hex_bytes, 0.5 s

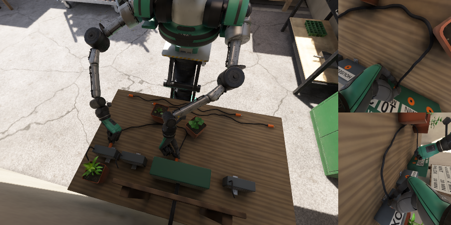R -333 791 281, -30 68 -66, 95 19 -23, 0, tips 19 35 126, 19 52 126, 6 44 65, -10 41 57, -22 41 52. L 11 792 199, 43 50 -75, 60 -78 -18, 0, tips 19 -37 124, 18 -55 125, 7 -43 66, -10 -40 58, -21 -40 53. Base. Camera 837, -3 86 50, 100 3 0

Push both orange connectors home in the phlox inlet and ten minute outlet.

7E381B7F2800800800FFE8008008008008008008008077F48028147ED7FC80C7F87FD7FE806800800800FFF8008008008008008008007E97E27F97E17E87FB7EE7E1808800801
